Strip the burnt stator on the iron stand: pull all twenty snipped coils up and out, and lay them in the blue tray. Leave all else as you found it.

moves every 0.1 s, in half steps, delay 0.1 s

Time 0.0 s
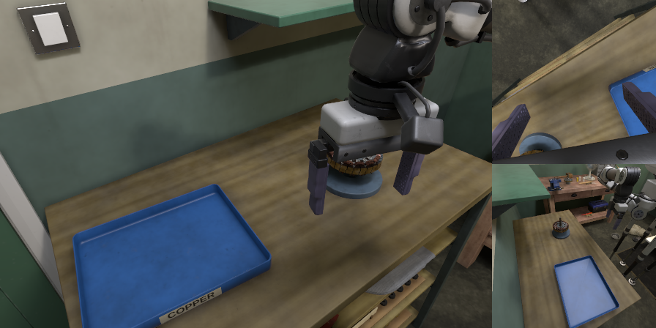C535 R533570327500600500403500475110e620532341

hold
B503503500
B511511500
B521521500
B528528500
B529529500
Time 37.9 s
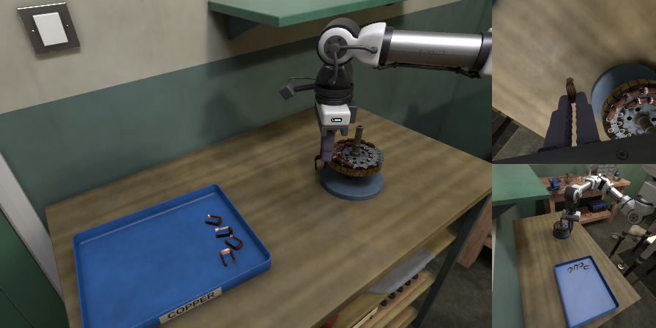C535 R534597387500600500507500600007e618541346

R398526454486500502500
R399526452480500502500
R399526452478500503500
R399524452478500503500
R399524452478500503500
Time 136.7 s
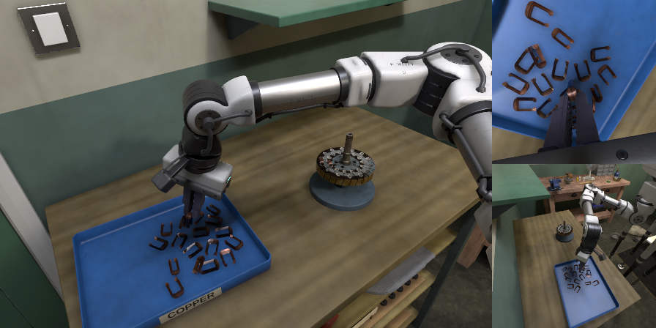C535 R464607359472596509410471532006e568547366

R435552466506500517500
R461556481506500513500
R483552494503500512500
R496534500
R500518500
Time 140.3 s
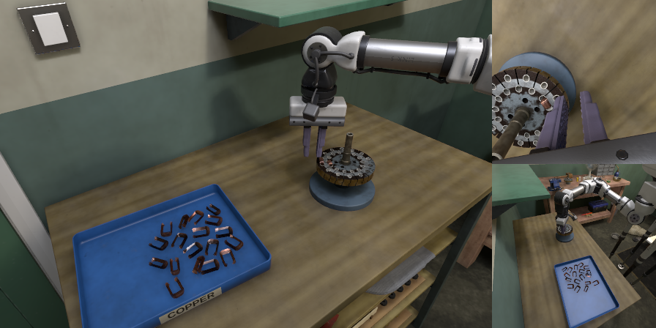C535 R537602404499600499401499511016e612546352

R518532518
R505530505
R500522500
R498514500
hold
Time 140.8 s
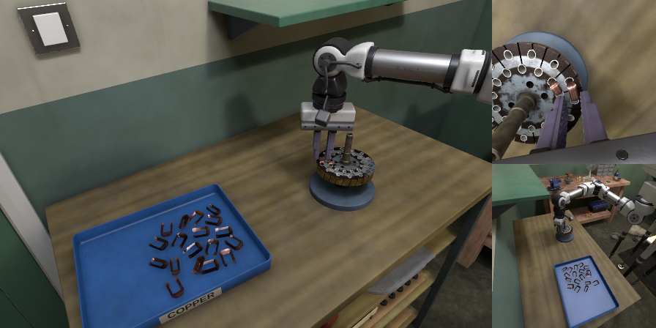C535 R540609407499600500401499511016e613549353

hold
hold
R500500500500500500483
hold
hold
hold
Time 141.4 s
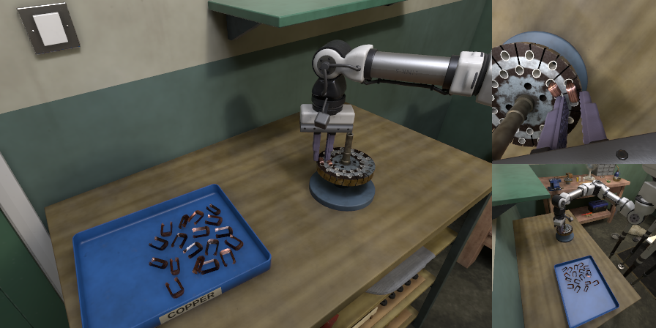C535 R540609407499600500401499511007e613550353

hold
hold
R502500498494500501500
R502498498480500502500
R500494500480500502500
R500488498
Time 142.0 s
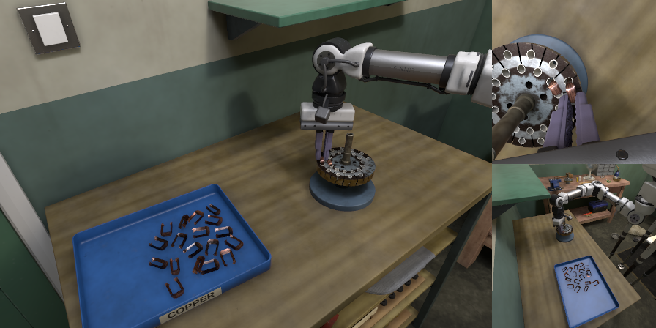C535 R540609407498600490401499512007e611551354

R500464498504500500500
R500434498510500499500
R488428487512500499500
R468446470510500499500
R446472454508500499500
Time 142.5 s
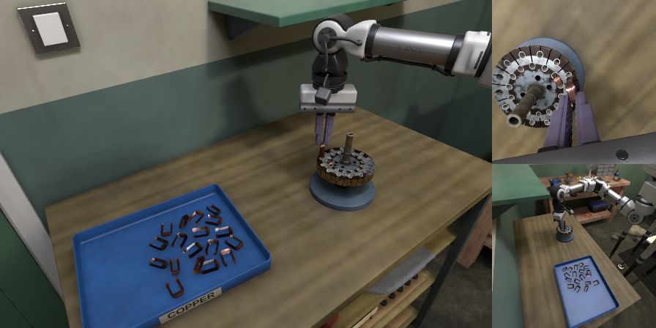C535 R538596405499600497401500511007e611545352

R430494442
R422508437
R418516438
R416518440
R414518440500500504500
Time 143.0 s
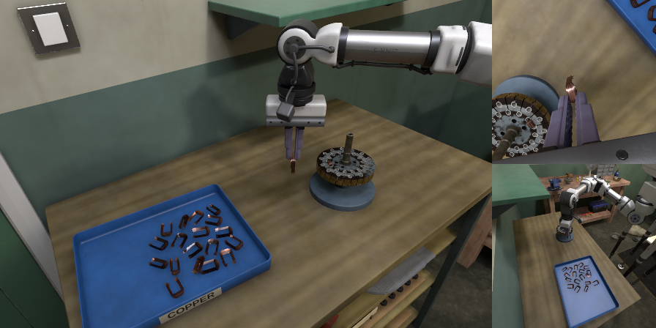C535 R516597387500600500401500511007e601540356

R412518442501500510500
R412518442502500514500e462506517
R412518444500500516500e462504515
R412518444500500518500e460508515
R410518443502500518500e456516518
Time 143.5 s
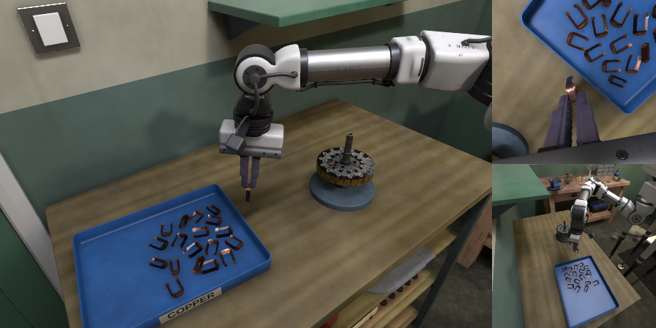C535 R494601373489599501401489511007e592541360

R412518442502500518500e450514516
R412518444502500516500e447512515
R412518444502500516500
R410516443502500518500
R410516443502500518500
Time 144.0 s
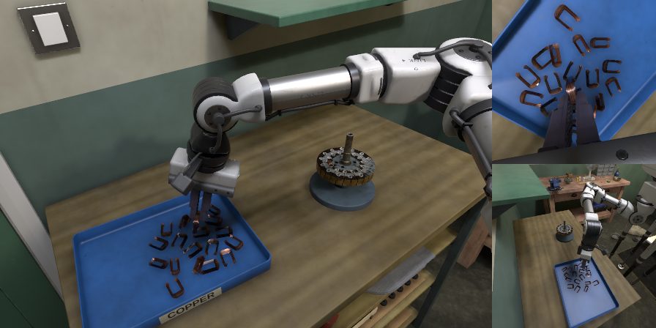C535 R467607356472596503405472511007e574545365

R419528448502500518500
R430546456502500518500
R450554470502500516500
R474554485501500512500
R491544495
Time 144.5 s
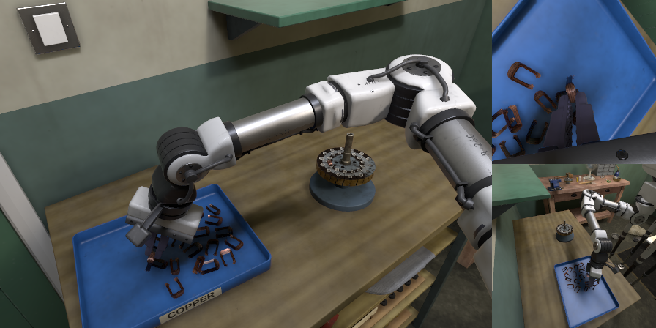C535 R451617345460591504409459510007e562550366

R500526500500500502500
R500512502
hold
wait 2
R502500500500500500510
hold
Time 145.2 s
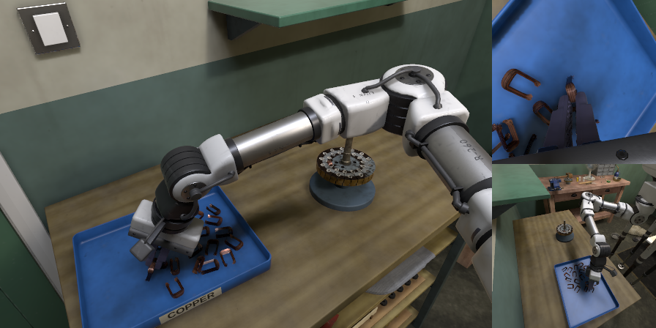C535 R451622345458591504410458510007e562554367

R500500500
hold
hold
hold
R508488501
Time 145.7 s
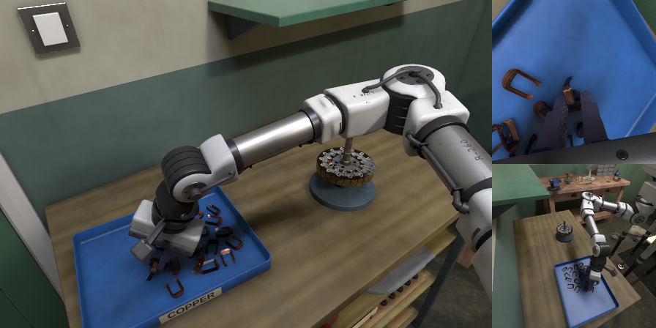C535 R451622345458591504410458510017e562554367

R521470503
R540460515
R562460531500498496500
R580468542499494490500
R585478552498492486500
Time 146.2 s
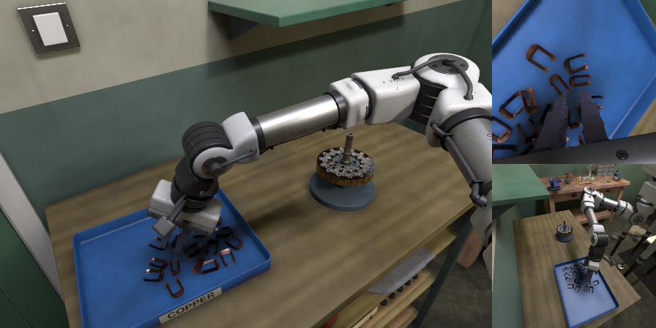C535 R464613351461592503408461509017e576549366

R588484556498492484500
R588486558498492482500
R588486558500492482500
R588488558500490484500
R588488558500490484500
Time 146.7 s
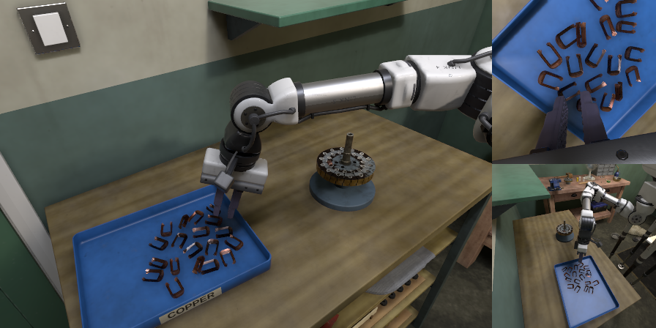C535 R488609367475597500403475501017e594547361

R588488558500492484500
R588488558500492482500
R588486558500492482500
R588486558500492484500
R588486560502492484500
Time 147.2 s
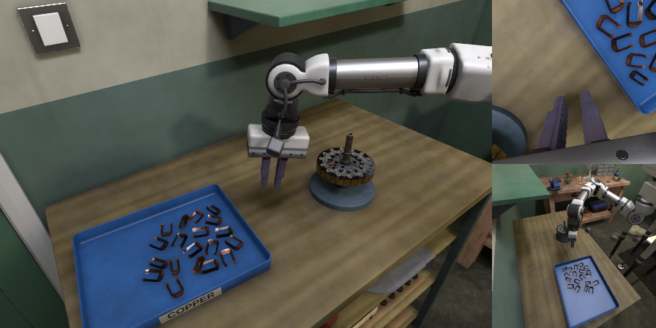C535 R513605383490600499401490493017e605545356

R588486560502492486500
R586486558500494488500
R584488558
R582490556501500496500
R570500548
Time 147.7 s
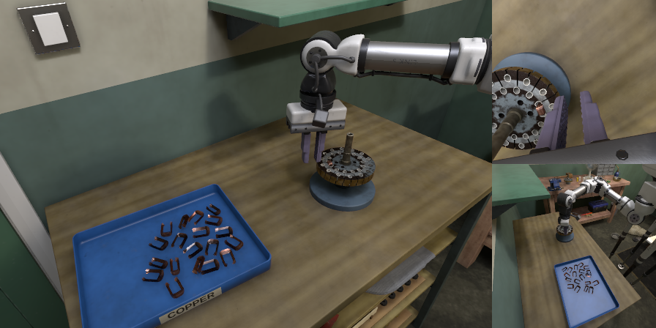C535 R536602399499600499401499489017e613544351

R549518534
R529530521500500500500
R511530509
R502526502
R498518500
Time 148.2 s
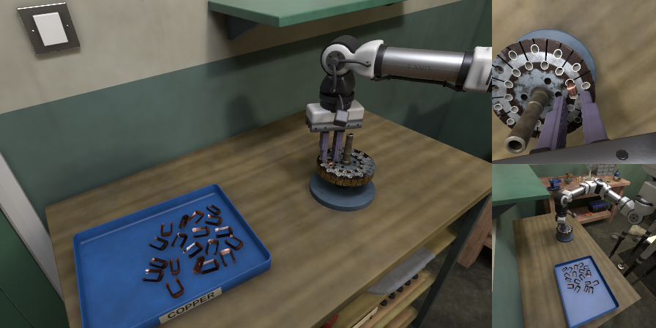C535 R543608405500600499401500489017e616548350

R500510500
hold
hold
R500500500500500500483
hold
hold
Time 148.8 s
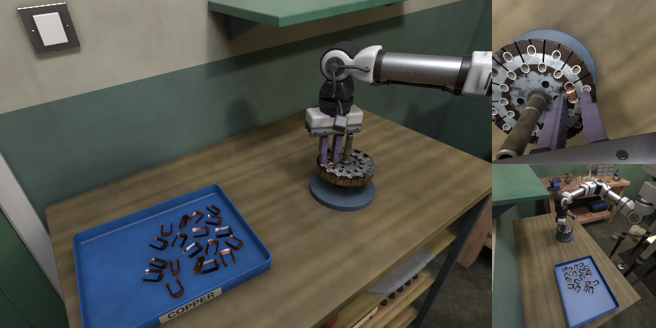C535 R543609405500600500401500489016e616549350

hold
R500500500498500500500
R500500498488500500500
R500496498478498499500
R498492498486498498500
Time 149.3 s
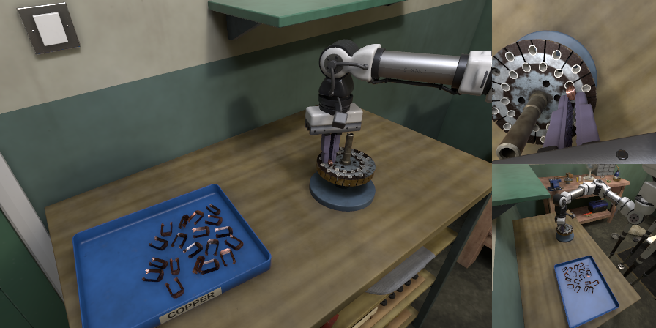C535 R544609405500600492401499489006e614550352

R498478498500500498500
R500446498508500501500e501466490
R496428497510500503500e504456483
R472436483510500503500
R446458468508500501500
